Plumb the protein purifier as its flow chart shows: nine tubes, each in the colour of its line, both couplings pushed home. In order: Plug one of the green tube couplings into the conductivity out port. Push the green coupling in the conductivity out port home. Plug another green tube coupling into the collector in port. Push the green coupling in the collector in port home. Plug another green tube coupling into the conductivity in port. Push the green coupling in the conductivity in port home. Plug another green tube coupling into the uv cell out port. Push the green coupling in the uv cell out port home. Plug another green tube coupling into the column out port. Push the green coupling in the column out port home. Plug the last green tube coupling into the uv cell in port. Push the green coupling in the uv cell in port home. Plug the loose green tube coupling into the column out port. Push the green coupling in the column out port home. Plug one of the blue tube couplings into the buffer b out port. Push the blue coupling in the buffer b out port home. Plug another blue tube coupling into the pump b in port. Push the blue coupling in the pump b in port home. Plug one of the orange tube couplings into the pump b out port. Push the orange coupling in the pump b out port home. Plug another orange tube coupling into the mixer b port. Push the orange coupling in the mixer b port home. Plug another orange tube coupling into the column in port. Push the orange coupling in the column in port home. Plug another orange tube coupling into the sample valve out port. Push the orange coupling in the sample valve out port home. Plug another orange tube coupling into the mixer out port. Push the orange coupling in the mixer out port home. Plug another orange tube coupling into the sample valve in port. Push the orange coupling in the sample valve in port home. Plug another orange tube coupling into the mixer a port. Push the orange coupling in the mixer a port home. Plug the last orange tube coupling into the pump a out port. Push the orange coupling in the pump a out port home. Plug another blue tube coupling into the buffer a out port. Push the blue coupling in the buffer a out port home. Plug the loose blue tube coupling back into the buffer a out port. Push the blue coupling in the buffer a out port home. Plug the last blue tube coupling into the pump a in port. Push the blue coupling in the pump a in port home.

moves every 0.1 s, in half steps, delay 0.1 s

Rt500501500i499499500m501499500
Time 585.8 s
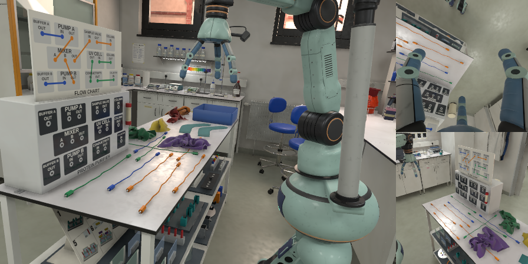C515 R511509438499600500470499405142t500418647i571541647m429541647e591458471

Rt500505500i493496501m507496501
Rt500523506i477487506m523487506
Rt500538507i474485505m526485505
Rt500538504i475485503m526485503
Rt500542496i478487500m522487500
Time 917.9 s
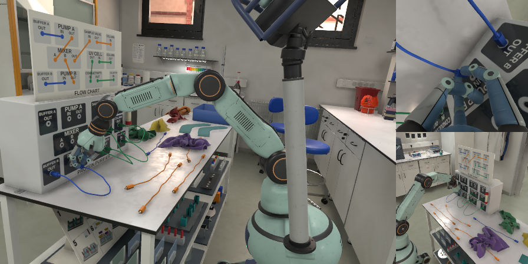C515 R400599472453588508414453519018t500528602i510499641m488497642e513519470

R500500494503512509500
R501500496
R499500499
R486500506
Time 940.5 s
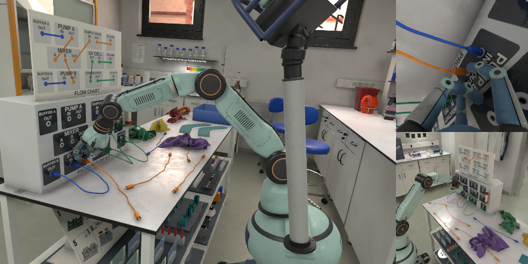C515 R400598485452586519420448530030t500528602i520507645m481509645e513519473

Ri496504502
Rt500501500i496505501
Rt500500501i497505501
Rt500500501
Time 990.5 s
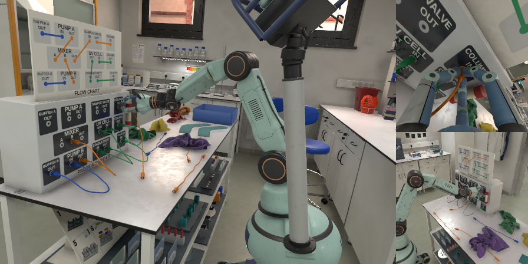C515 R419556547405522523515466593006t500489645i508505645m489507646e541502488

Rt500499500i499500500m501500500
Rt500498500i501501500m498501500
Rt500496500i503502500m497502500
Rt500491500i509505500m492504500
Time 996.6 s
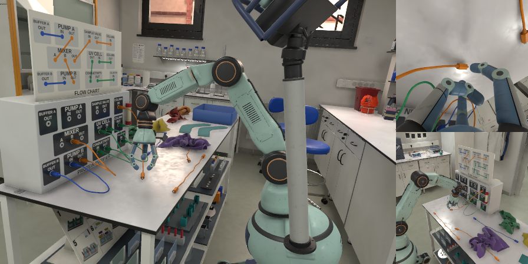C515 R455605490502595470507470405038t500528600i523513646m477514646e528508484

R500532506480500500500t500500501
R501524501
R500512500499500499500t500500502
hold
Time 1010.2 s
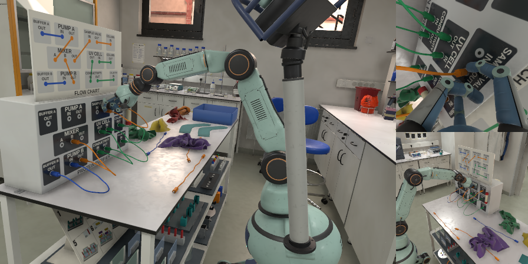C515 R412556522425563521440422518034t500528603i523505642m477504641e539501481

Rm506504504
Rt500500499i495501502m505502502
hold
hold
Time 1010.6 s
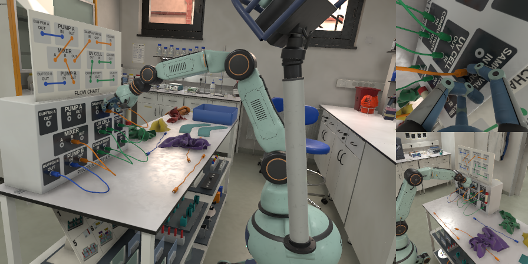C515 R412556522425563521440422518030t500528602i518509646m482509646e539501481

Rt500500501
Rt500500501
R501496499t500488522i499500500m501500500
R507474499t500451543i504503500m496503500
R513454496t500452538
R514454494499502507500
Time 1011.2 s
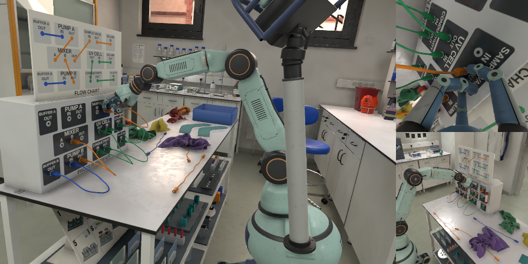C515 R412553522425563521440422518019t500513627i517510647m483510647e540500481

R511466494494508514500t500487504
R510478490484516527500
R511486486477524539500
R510502487471528545500t500498501
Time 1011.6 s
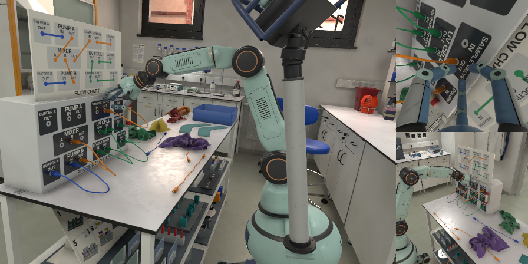C515 R415545520418553523454416529031t500478646i521512647m479512647e548497478

R503518489466528548500
R497528497464526546500
R496532504466524545500
R496536507473518535500
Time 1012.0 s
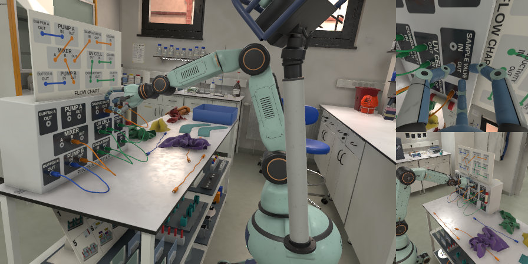C515 R415548519410533530487416553032t500476647i521512647m479512647e549496477

R496540510483512520500
R497534508491506508500
R499526507497504500500
R499514504
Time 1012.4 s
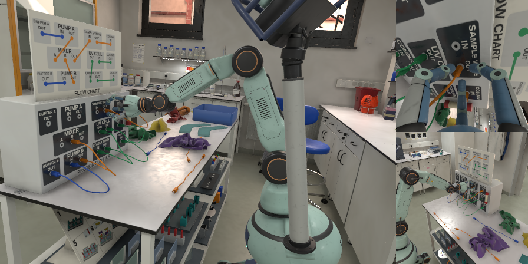C515 R414555521409521534507425566032t500476647i521512647m479512647e544498478

hold
hold
hold
R500500500509498497500t500505500i495497500m505497500
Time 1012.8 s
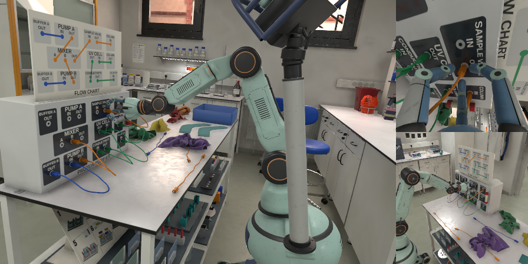C515 R414557521409522535507425566032t500476647i521512647m479512647e543499479

R500500500520498494500
R497500500524498493500t500506500i495497500
R497500500521500493500t500505500i495497500m505497500
R499500501513500496500t500505500i495497500m505497500
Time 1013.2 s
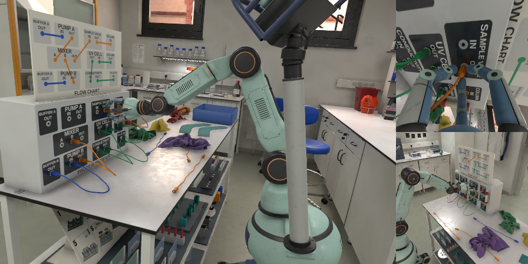C515 R414557521410521537503417555021t500482647i516509647m484509647e542499479

Rt500505500i495497500m505497500
R499500501t500501500i495497500m505497500
Ri499499499m505497499
Rm503498499
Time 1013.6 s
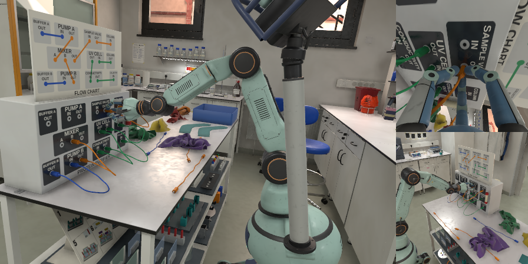C515 R414557521410520538502415552012t500485647i512507648m489506647e542499479

R497500500t500517492i481489488m518490489
Rt500528483i468482475m529484476
R497500500t500529481i467481472m531482472
R494500503m531482472
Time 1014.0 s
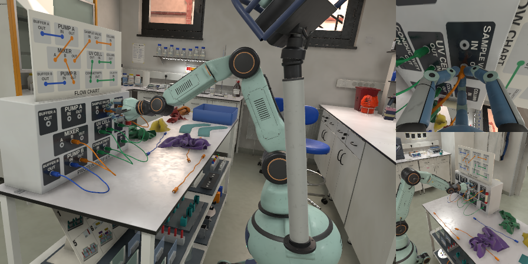C515 R413557521410520538503415552007t500487646i510506646m491505646e541499479

R490500507t500528481i466480470m533481470
R486502508t500531478i463478465m535480465
R482502510t500534474i461476459m538478459
R479502510t500535473i460476457m539477457
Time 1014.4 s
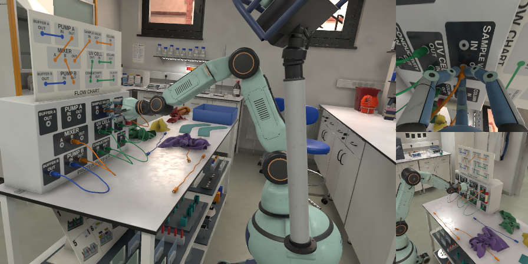C515 R413557522410520538502415552006t500488646i510506646m491505646e541500479

R476504510m539478457
Ri460476457
hold
hold
R491502506
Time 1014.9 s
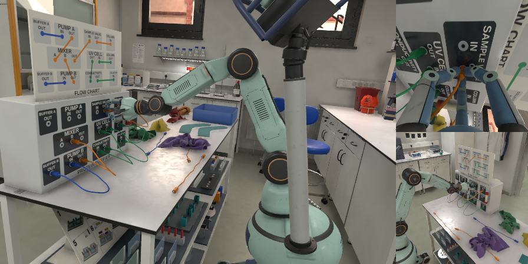C515 R411556522410520538502415552006t500488646i509506645m491505645e540500479

R500502503
R501502501
R504500501
R506500500
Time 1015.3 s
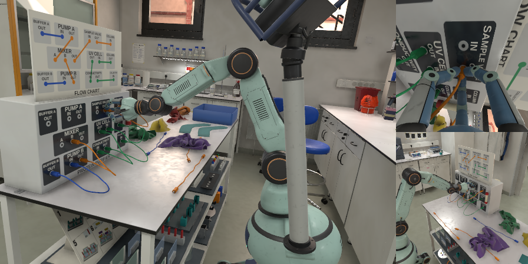C515 R412557522410520538502415552006t500488646i510506645m491505646e540500479

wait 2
Rt500521487i474484480m526485480
Rt500502499i497498499m503498499
Rt500498500i501501500m499501500
Rt500497500i503502500m497502500
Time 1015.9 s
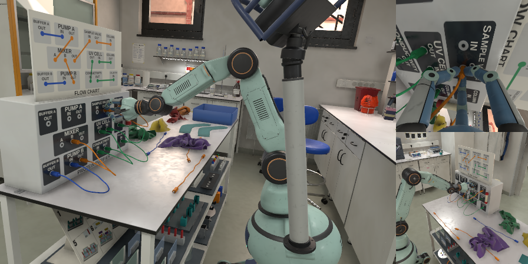C515 R412556522410520538503415552008t500487646i510506646m491505646e541500479

Rt500492499i507504499m491505499
R500500500t500489500i509505500m488506500
Rt500493500m492505500
Ri504502501
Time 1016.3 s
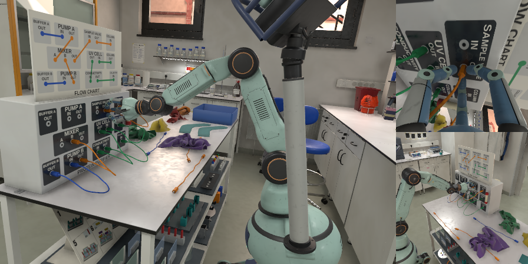C515 R412557522410521538502415552025t500479646i517510646m483510646e541500479

R509490497m499500500
R528472492500500503500
R555464479
R586474462500498500500
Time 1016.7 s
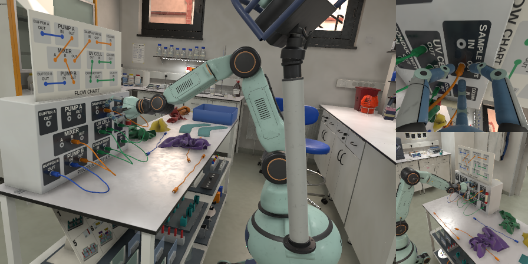C515 R415554521410520538503415552032t500476646i521512647m479512646e544498478

R604492448499494496500t500500501
R608508438497492491500
R604520434496492490500
R602530430496490490500
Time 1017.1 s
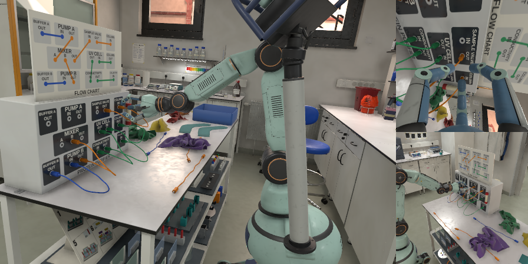C515 R435552511409522535500415553032t500476647i521512647m479512646e564492473

R595534431502486484500
R584534437516480473500
R570530445528472466500
R557528455534468463500
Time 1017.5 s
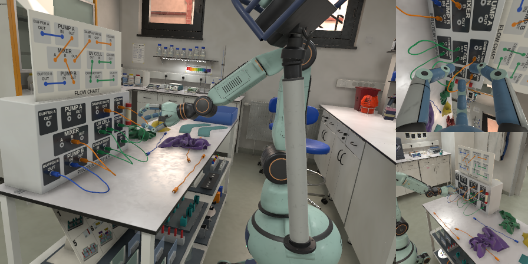C515 R458559495409534525480413546032t500476647i521512647m479512646e588490469

R548526461536466462500
R543526463534464463500
R540526469531462466500
R536526471530460468500
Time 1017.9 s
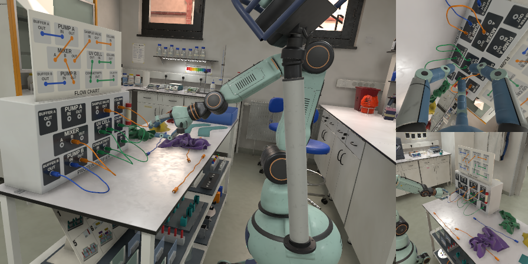C515 R467565487414549515453413518032t500476647i521512647m479512646e596491468

R533524470527456470500
R533526470526452472500
R531528469523448475500
R530530470520446477500
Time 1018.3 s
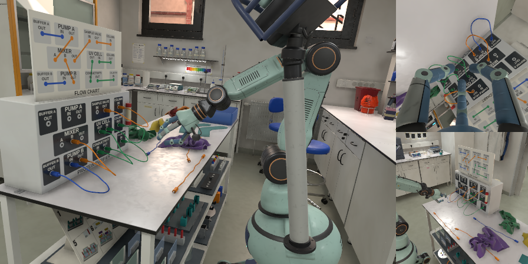C515 R475571480424565502436426481032t500476647i521512647m479512646e599492466

R528534472517444477500
R528536475513442479500
R527540476509442480500
R526546478503440483500
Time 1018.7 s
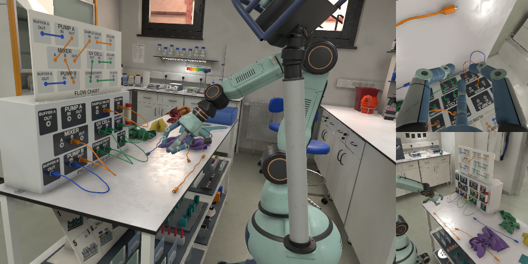C515 R482578474439577483440441446032t500476647i521512647m479512646e595491464

R526552478494440486500
R523560480486442489500
R518564485480446489500
R514568489475454491500
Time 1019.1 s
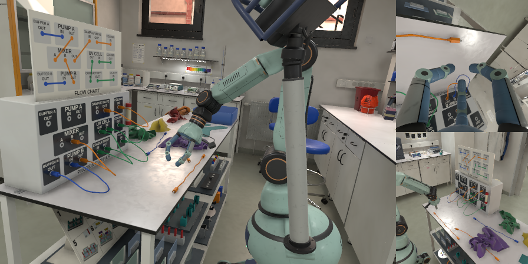C515 R489591468463581455466443425032t500476647i521512647m479512646e573490469

R509564492473466493500
R504552496479478493500
R501536499489488494500
R503518500494496497500
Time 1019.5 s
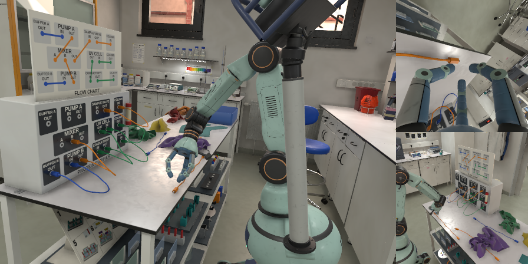C515 R490603466479574437479433429032t500476647i521512647m479512646e556494476

hold
hold
hold
Rt500518499i502501500m498502501
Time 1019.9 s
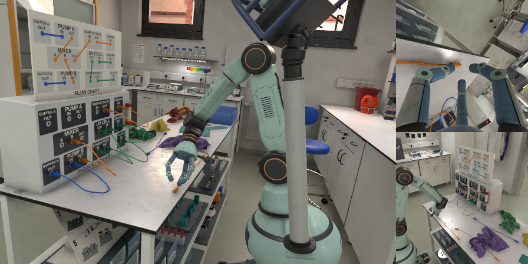C515 R491605466481573434479432430032t500476647i521512647m479512646e553495478

Rt500529489
Rt500535476m498501500
Rt500533468
Rt500524471
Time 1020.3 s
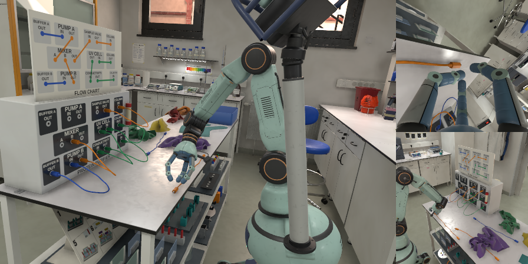C515 R491605466481573434479432430022t500504636i523513647m477513647e553495478

Rt500514481
Rt500504488
hold
Rt500500495
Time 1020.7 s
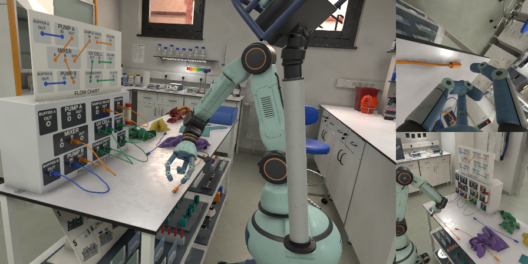C515 R491605466481573434479432430038t500528605i523513647m477513646e553495478

Rt500500496
hold
hold
R497510503
R497522506501498501500t500500501
